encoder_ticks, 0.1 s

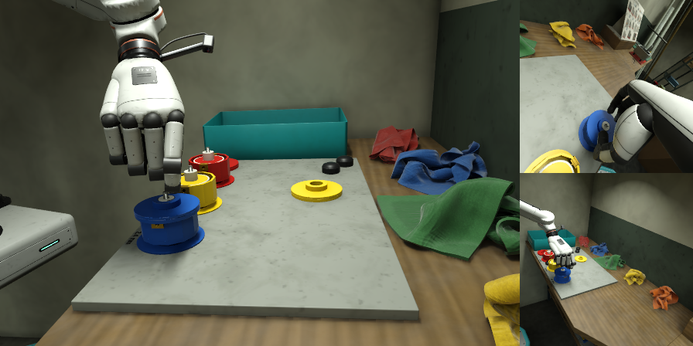R joints -24 -2 118 -61 72 76, 536 74 896, 0 0 -100, 62 -79 0, 28, tips 23 32 154, 23 101 156, 9 62 105, -14 57 94, -30 56 85. Torso joints 355. Base. Camera 898 -397 1095, -40 87 -30, 92 40 -5
1780,2021,3393,1350,2862,2908,28,23,32,154,23,101,156,9,62,105,-14,57,94,-30,56,85,355,0,0,2048

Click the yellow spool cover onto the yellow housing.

1744,2082,3310,1344,2910,2901,28,23,32,154,23,101,156,9,62,105,-14,57,94,-30,56,85,355,0,0,2048
